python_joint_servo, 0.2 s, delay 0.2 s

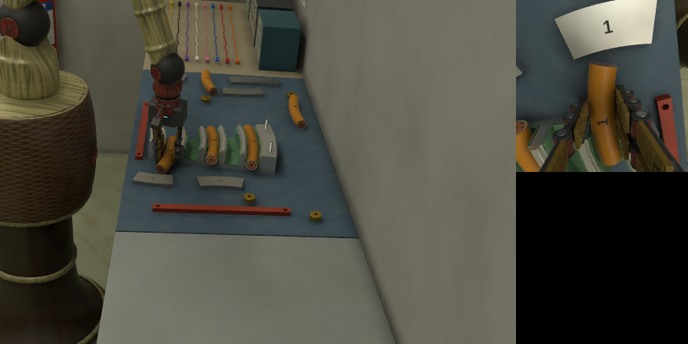R joints 16 5 44 110 23 24 -119, 420 -63 34, 0 17 -99, -99 15 2, 31. Torso joints 274. Base. Camera 641 -1599 935, 1 86 -51, 99 4 10
arm.servo_j([0.279, 0.091, 0.769, 1.926, 0.409, 0.427, -2.079])
arm.gripper.move(0.031)
torso.move(0.274)
base.move(0.000, 0.000, 0.000)

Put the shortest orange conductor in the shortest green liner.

arm.servo_j([0.298, 0.092, 0.784, 1.910, 0.456, 0.446, -2.141])
arm.gripper.move(0.046)
